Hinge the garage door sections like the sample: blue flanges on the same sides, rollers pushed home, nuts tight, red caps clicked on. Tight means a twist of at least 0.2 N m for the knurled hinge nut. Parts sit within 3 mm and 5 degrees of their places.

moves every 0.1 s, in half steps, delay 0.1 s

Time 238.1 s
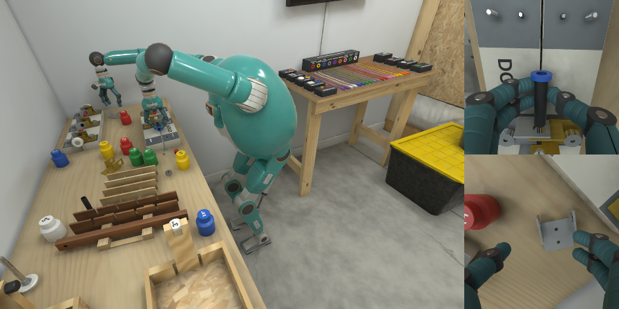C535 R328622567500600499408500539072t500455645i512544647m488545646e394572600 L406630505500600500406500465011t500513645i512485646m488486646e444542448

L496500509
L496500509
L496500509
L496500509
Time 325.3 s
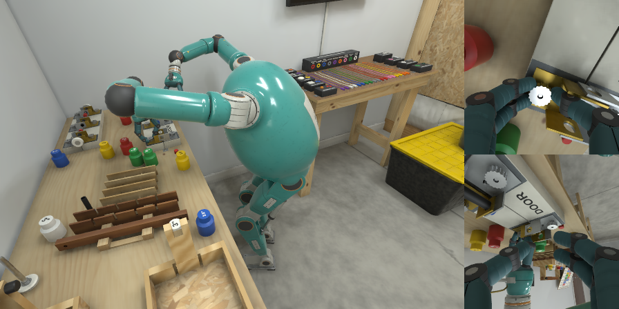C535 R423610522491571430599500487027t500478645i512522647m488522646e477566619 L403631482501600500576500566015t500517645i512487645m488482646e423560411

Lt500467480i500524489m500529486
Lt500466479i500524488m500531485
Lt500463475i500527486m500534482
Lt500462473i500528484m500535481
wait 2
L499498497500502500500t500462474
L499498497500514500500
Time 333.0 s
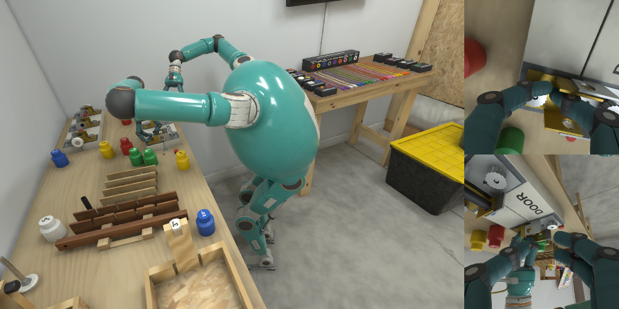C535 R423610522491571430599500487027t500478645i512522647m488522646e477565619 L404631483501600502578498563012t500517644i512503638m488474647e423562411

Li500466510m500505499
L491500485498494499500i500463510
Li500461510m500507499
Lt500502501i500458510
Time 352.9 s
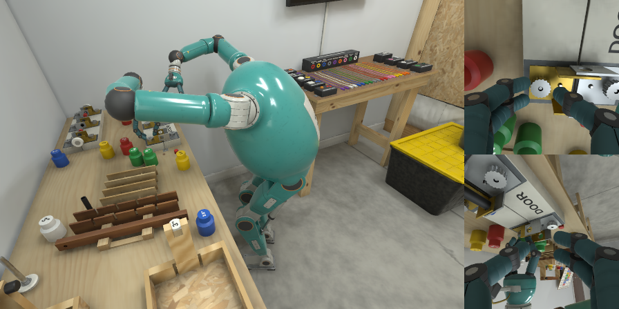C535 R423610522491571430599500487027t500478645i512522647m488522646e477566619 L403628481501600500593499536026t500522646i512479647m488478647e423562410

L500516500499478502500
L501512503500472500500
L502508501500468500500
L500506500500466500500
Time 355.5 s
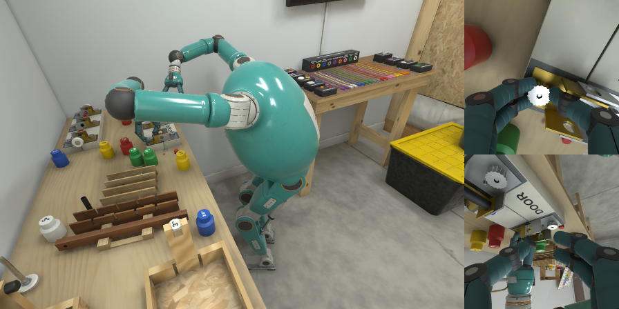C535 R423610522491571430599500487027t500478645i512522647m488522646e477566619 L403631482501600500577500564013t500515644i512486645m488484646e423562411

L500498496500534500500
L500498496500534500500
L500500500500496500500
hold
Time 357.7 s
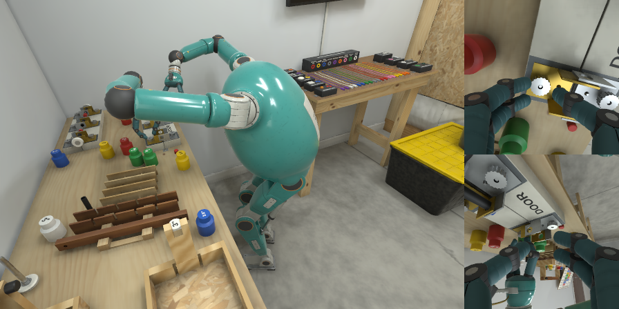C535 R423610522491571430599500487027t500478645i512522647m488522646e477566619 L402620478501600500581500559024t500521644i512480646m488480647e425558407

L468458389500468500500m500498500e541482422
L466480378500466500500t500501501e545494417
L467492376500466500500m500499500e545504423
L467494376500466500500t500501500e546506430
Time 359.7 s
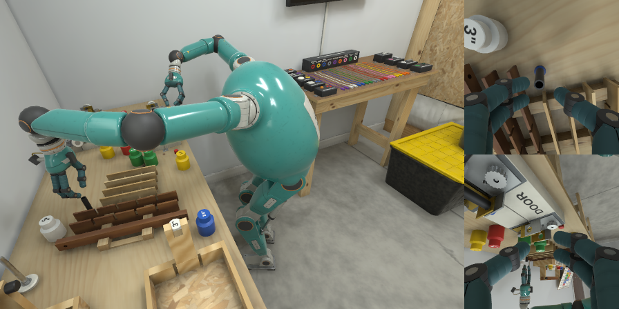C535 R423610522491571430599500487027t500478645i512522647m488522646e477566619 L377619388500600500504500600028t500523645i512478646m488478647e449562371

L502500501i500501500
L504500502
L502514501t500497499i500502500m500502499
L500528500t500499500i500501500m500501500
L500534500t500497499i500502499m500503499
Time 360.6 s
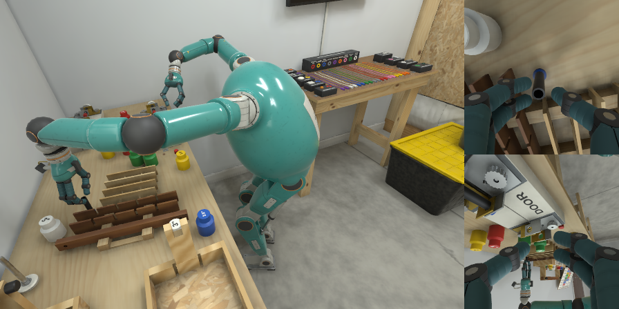C535 R423610522491571430599500487027t500478645i512522647m488522646e477566619 L377628388500600500504500600024t500521645i512480647m488481647e449565370

hold
hold
hold
Rt500501500i500497499m500499500 Lt500494500i500506500m500505500
Rt500508498i500492498m500494499
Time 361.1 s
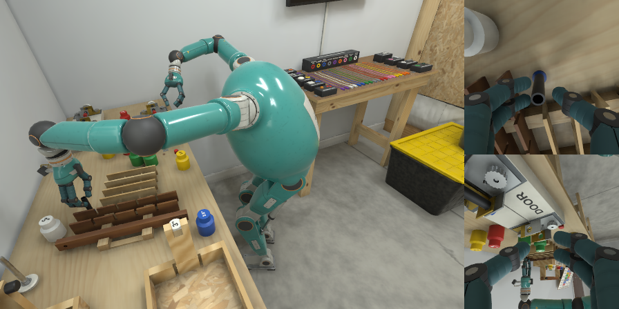C535 R423610522491571430599500487026t500478645i512521647m488521646e477566619 L377629388500600500504500600020t500519646i512482647m488482647e449565370

Rt500503500i500497499m500498500 Lm500505500
Rt500499500i500501500m500500501 Lt500494500i500506500m500506500
Rt500496501m500502501 Lt500495500i500506500m500506500
Lt500494500i500506500m500506500
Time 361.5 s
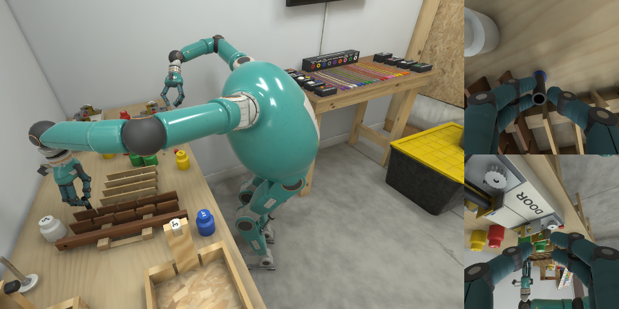C535 R423610522491571430599500487023t500479645i512519646m488520647e477566619 L377629388500600500504500600009t500513646i512488647m488487647e450565370

Lt500499500i500506500m500501500
Lt500497499i500502499m500503499
Lt500493497i500504498m500506498
Lt500489495i500506497m500509496
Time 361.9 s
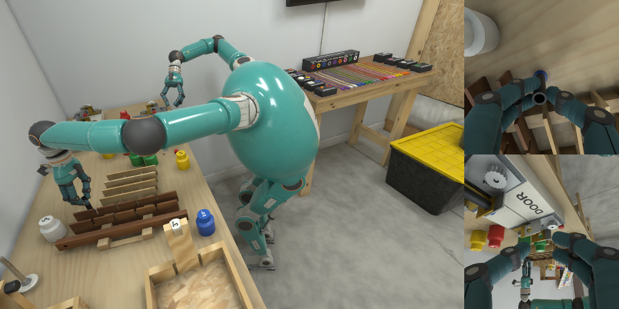C535 R423610522491571430599500487025t500478645i512520646m488520647e477566619 L377629388500600500504500600007t500513646i512490647m488488647e450565370

R501498483 L500482500502498501500t500491496i500505498m500508497
R500496448 L500444500506492500500i500505498e506480502
R499494413 L504410506513484499500m500508497e505472504
R500492390 L514390519522474494500e509472504
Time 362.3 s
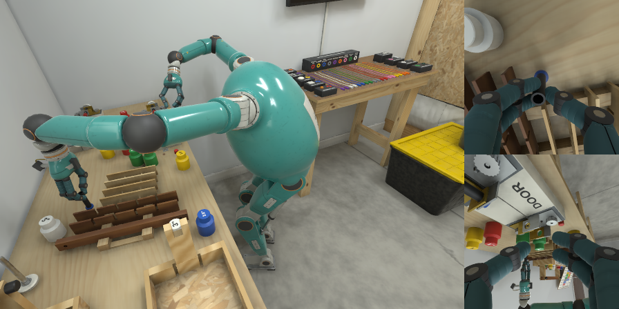C535 R423609512491571430599500487025t500478645i512520646m488520647e469565615 L377618389500600505498495600005t500511645i512491647m488488647e451562370

R500490379 L529400540527466492500
R500490374 L547432569530462491500t500491496i500506497m500509496
R501492377 L561466594531462489500t500490496m500510496
R501496382e434472402 L568492604529464486500t500489495i500507497
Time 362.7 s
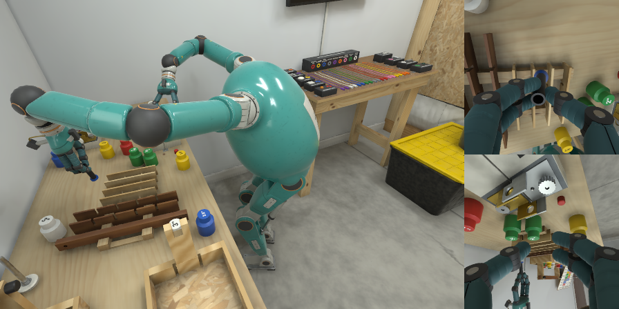C535 R423607485491571430599500488025t500478645i512520646m488520647e451561597 L387602403502597526471476593004t500511645i512492646m488488647e456559367

R498506395 L571504607531466482500i500505498
R497522419 L570508609532466481500
R495528448 L570508609530466480500m500511495
R498516480 L570508609529468477500
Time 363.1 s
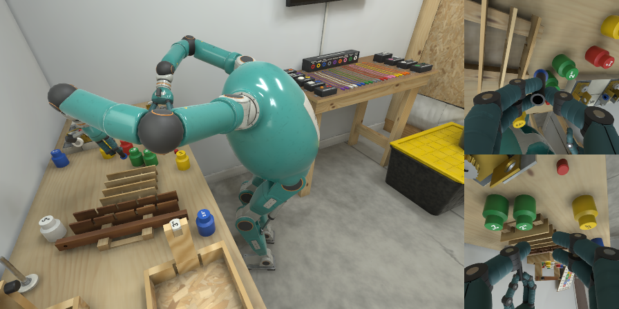C535 R422611467491571430599500487025t500478645i512520646m488520647e442559581 L404603429506587549442463573003t500511645i512493646m488488647e464560363

R500504496 L571510607530468475500
L568514604530470475500
L557522588527474476500
L541538564522478479500
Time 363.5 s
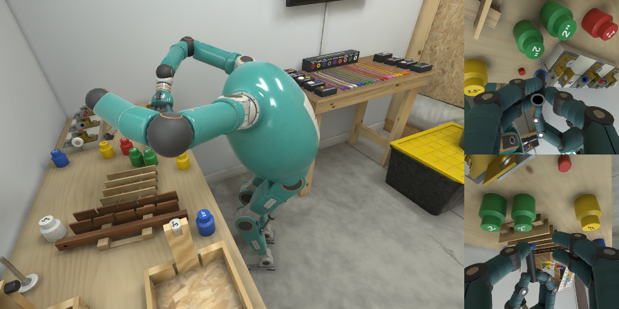C535 R422611467491571430599500487025t500478645i512520646m488520647e441559580 L418607450508575566422463551003t500511645i512493646m488488647e468561361

L525542538517486485500
L511524515
L503506503503498499500
hold
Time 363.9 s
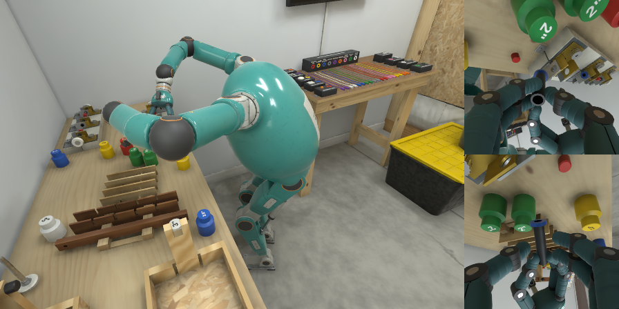C535 R422611467491571430599500487025t500478645i512520646m488520647e441559580 L420611453508571570418464545003t500511645i512493646m488488647e468562360

hold
R494506493500494506500
R490514487500490511500
R492520482500492506500
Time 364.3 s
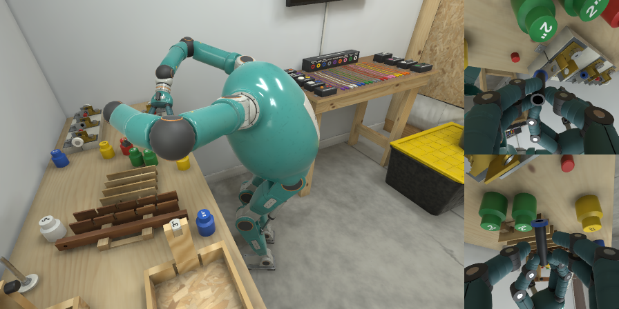C535 R421613465491570429600504491025t500478645i512520646m488520647e440560579 L420611453508571570418464545003t500511645i512493646m488488647e468562360

R495520481
R498518480
R498516484
R499510491
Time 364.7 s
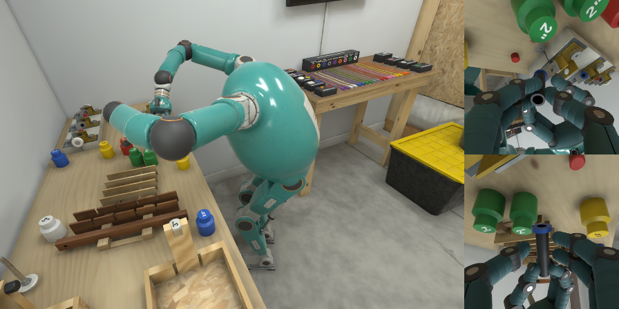C535 R420617461492570429600504492025t500478645i512520646m488520647e438563575 L420611453508571570418464545003t500511645i512493646m488488647e468562360

Li500503499m500512495
hold
hold
R498500499499500502500t500504501i500496501m500495500
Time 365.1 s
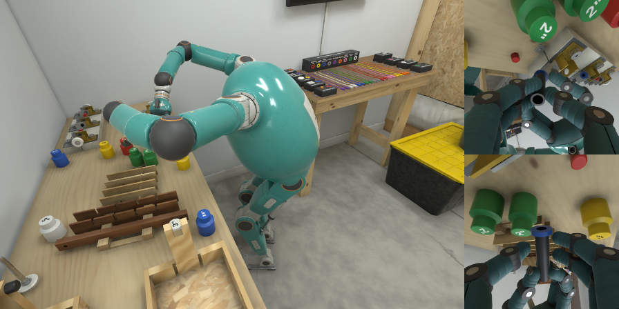C535 R420617461492570429600504492025t500478645i512520646m488520647e438563575 L420611453508571570418464545004t500511645i512492646m488488647e468562360

hold
Rt500505500i500496500m500494500
Rt500506500i500494500m500494500
Rt500506500i500494500m500499500
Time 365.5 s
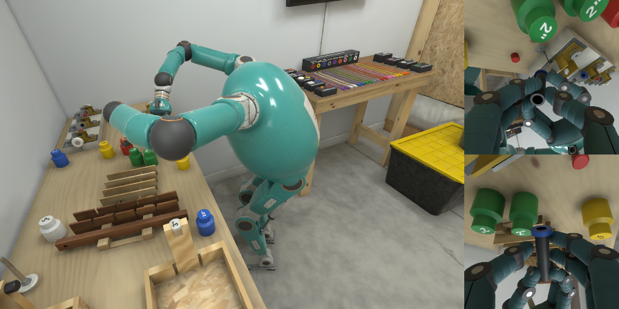C535 R420617461491570429600505492015t500483646i512516647m488516647e438563575 L420611453508571570418464545004t500511645i512492646m488488647e468562360

Rt500506500
Rt500503499i500498499m500496499
Rt500507496i500494497m500491497
Rt500512494i500490495m500487495
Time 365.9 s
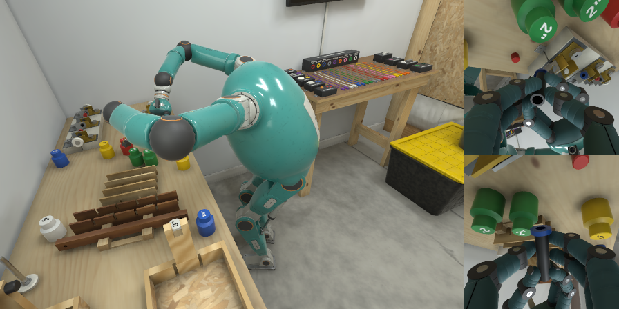C535 R420617461491570429600505492012t500485646i512515647m488515647e438563575 L420611453508571570418464545004t500511645i512492646m488488647e468562360

Rt500513493i500489495m500487495
Rt500513494
hold
Lt500492497i500502499m500509496
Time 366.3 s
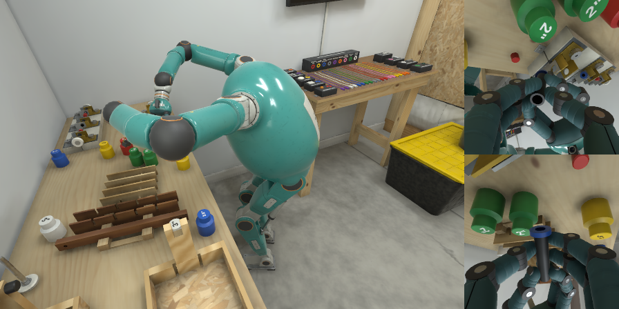C535 R420617461491570429600505492011t500486645i512514646m488514647e438563575 L420611453508571570418464545004t500511645i512492646m488488647e468562360

Lt500497499i500501500m500503499
Lt500501500i500499500m500499500
Lt500502500i500498500m500498500
Lt500503500i500496500m500497500
Lt500504500i500495500m500496500
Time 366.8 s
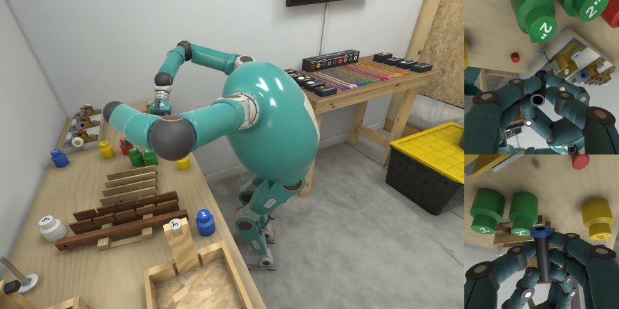C535 R420617461491570429600505492011t500486645i512514646m488514647e438563575 L420611453508571570418464545009t500514646i512490646m488485647e468562360

Lt500510499i500488500m500491499
Lt500508500m500494500
hold
Li500497501
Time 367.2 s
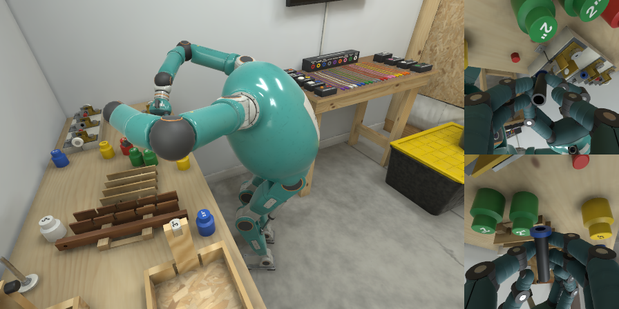C535 R420617461491570429600505492011t500486645i512514646m488514647e438563575 L420611453508571570418464545025t500522645i512480646m488479647e468562360

hold
Lm500501499
R500498500 L498498499
L499494493
L502486486
L501478477
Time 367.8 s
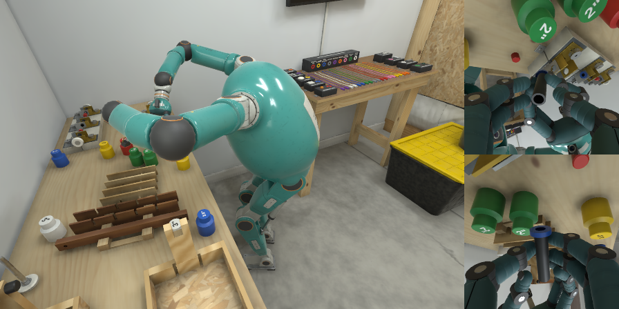C535 R420617461491570429600505492011t500486645i512514646m488514647e438563575 L420609451508571570418464545026t500522645i512479647m488479646e470562359

R500500500503496503500 L500472468
R501500503509480519500 L494468452495500502500
R501500503516464535500 L483470437489500506500
R501502503520454541500 L466482419477500510500
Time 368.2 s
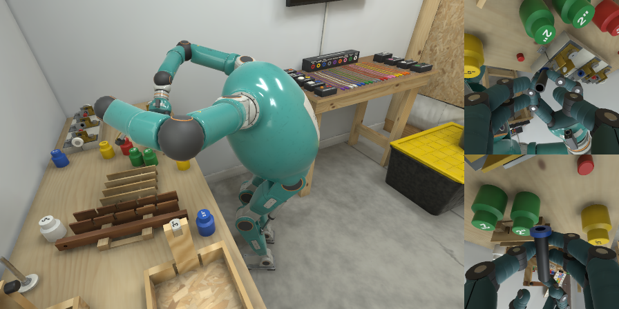C535 R420617461491573432598518507011t500486645i512514646m488514647e438562574 L418603441506573568419464547026t500522645i512479647m488479646e475562358

R503504503522450541500e497490481 L454496407467500512500
R501502503521450539500 L445504402463502515500
R501502503521448539500 L442508400461502516500
R503504503520446536500 L441512402461502516500
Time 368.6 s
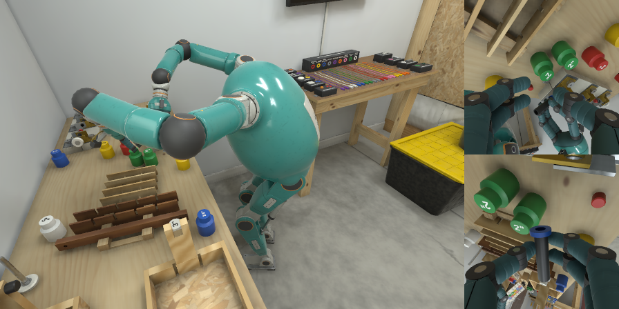C535 R421618462492581442575543550011t500486645i512514646m488514647e437561570 L405604418497590544424470557026t500522645i512479647m488479646e474561358

R501502503520446536500 L443510403462502514500
R501502503520444534500 L443510403460502514500
R501502503519444532500e498490478 L443512403460502514500e481496509
R501502503520444530500 L441512402460502514500e481494509
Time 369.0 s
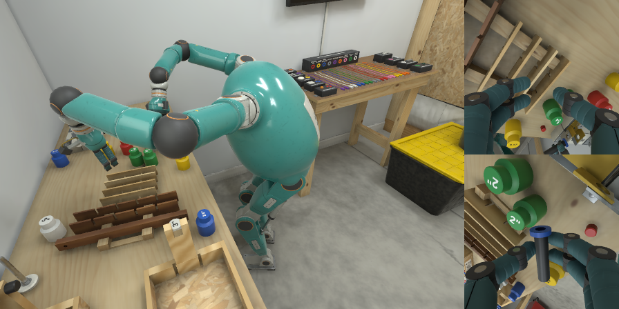C535 R421619463493587450541548578011t500486645i512514646m488514647e436560565 L394606398489597520427478565026t500522645i512479647m488479646e469561360

R501504503518442529500 L442510405460502514500e478496511
R501504503519442527500 L443512403458502513500
R501504503520442525500 L442512405458502513500
R501502503518440525500 L445510408461502512500
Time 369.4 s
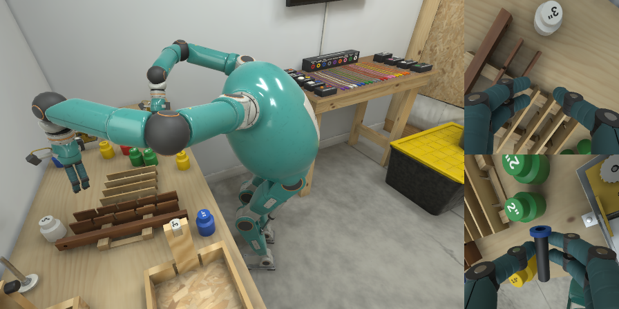C535 R421619464494592461495539592011t500486645i512514646m488514647e436559560 L381608377480598492430491571026t500522645i512479647m488479646e465560362

R501504503519438523500 L449510419464502509500
R501504503518438520500 L470506453478502506500
R501504503518438518500 L489504485
R501504503519438517500
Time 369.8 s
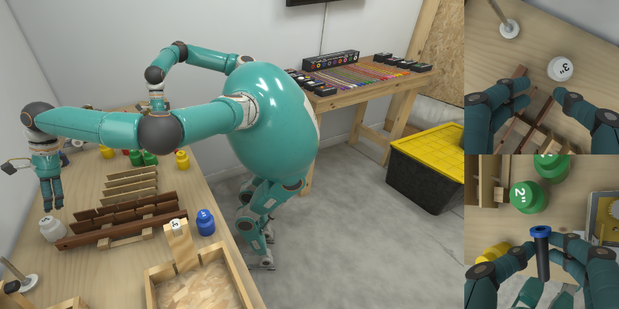C535 R421621465495596471448523582011t500486645i512514646m488514647e435560556 L374609365476594476431500572026t500522645i512479647m488479646e462561363

R502502501518436514500e499496471
R501504503516436513500
R501506503517436511500
R500506500518436509500
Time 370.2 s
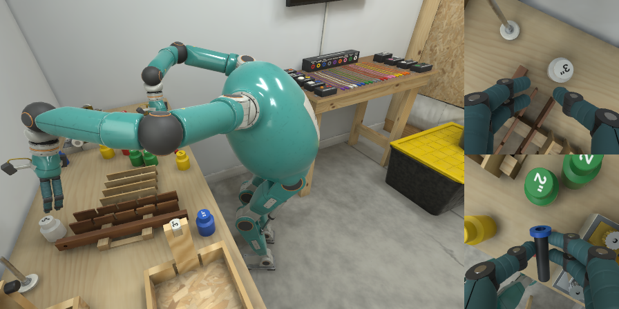C535 R422622466497599483411505546011t500486645i512514646m488514647e434560550 L374610365475594476431500572026t500522645i512479647m488479646e462561363

R500504500518436509500
R500504500517434507500
R500506500516434504500
R502506501517434501500
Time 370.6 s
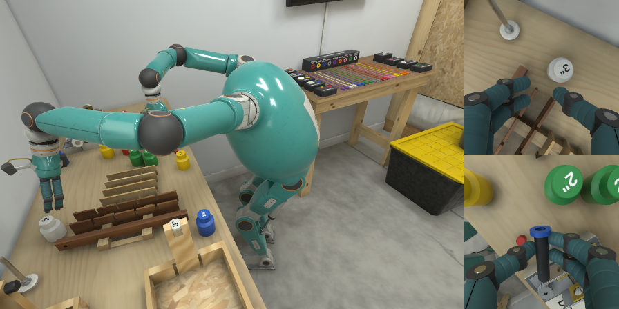C535 R422623466498600495400498498011t500486645i512514646m488514647e434561544 L374610365475594476431500572026t500522645i512479647m488479646e462561363

R502508501517438501500
R500522500511452500500
R500534500507468499500e498514484
R500526500504484500500
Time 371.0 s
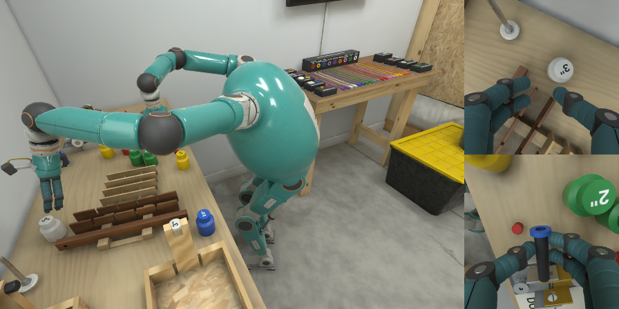C535 R422628466500600502406501467011t500486645i512514646m488514647e434564539 L374610366475594476431500572026t500522645i512479647m488479646e462561363

hold
hold
hold
hold
R498504499498500499500
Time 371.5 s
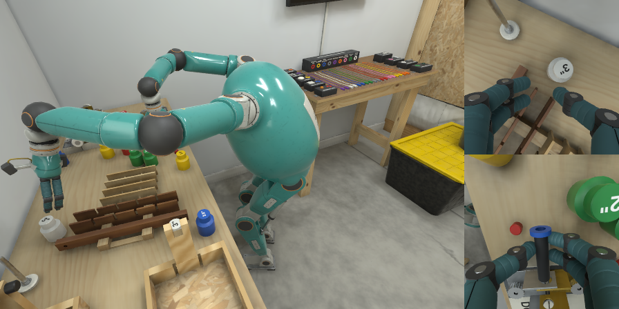C535 R422628466499600503406500467011t500486645i512514646m488514647e434564538 L374610366475594476431500572026t500522645i512479647m488479646e462561363

R496508498499498497500
R494508500
R496508498499498497500
R498504499
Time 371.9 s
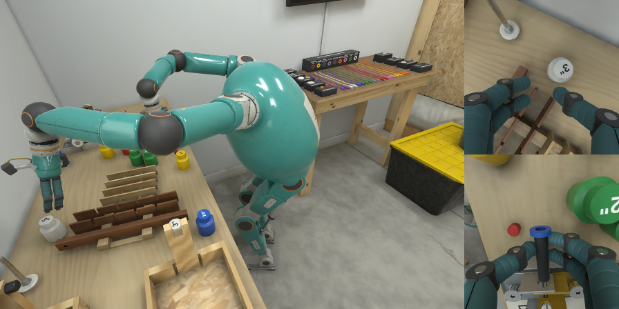C535 R421630466501600502406501465011t500486645i512514646m488514647e433566538 L374610365475594476431500572026t500522645i512479647m488479646e462561363

hold
R498500504
R497500507
R495500511
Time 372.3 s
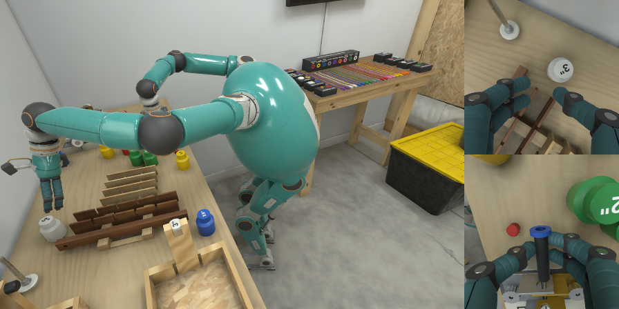C535 R421630467501600501406502465011t500486645i512514646m488514647e433566539 L374610365475594476431500572026t500522645i512479647m488479646e462561363

R495500511
R496500509
R496500509
R496500509
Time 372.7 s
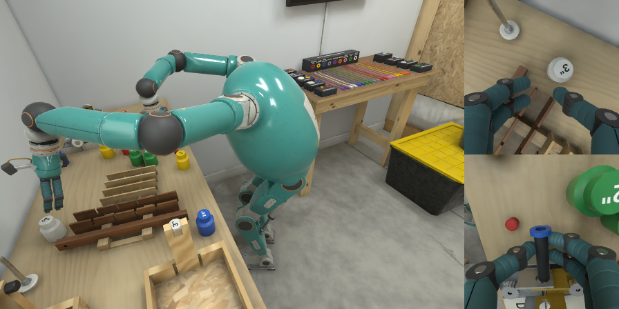C535 R420630469501600501406502465011t500486645i512514646m488514647e433566541 L374610365475594476431500572026t500522645i512479647m488479646e462561363

R495500511
R495500511
R496500509
R496500509
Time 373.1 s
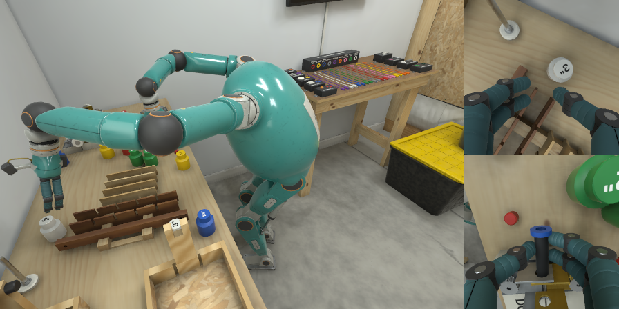C535 R419630471501600501406502465011t500486645i512514646m488514647e433566543 L374610366475594476431500572026t500522645i512479647m488479646e462561363

R496500509
R495500511
R496500509
R496500505
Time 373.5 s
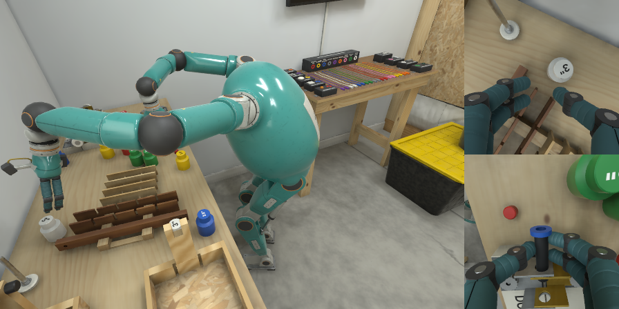C535 R418630473501600501406502465011t500486645i512514646m488514647e433566545 L374610366475594476431500572026t500522645i512479647m488479646e462561363

hold
hold
R500500500 L498500499
hold
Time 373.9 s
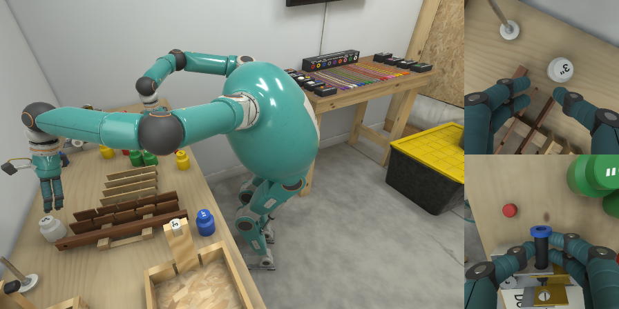C535 R418630473501600502406502465011t500486645i512514646m488513647e433566545 L374609365475594476431500572026t500522645i512479647m488479646e462561363

hold
Rt500508497i500493497m500493497
Rt500502499i500498499m500498499
Rt500499500i500501500m500501500
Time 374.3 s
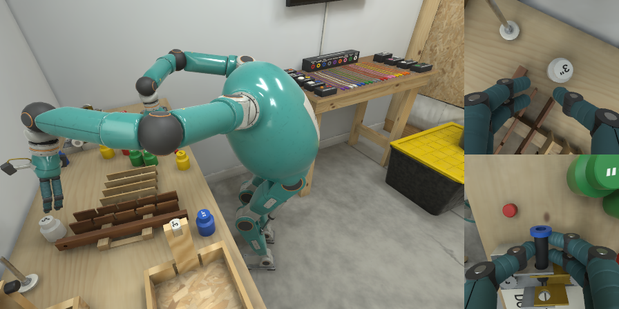C535 R418630473501600501406502465012t500485645i512514646m488514647e433566545 L374610365475594476431500572026t500522645i512479647m488479646e461561363

Rt500498500i500503500m500502500
Rt500497500i500504500m500504500
Rt500495500i500505500m500506500
R500502500t500492500i500507500m500509500
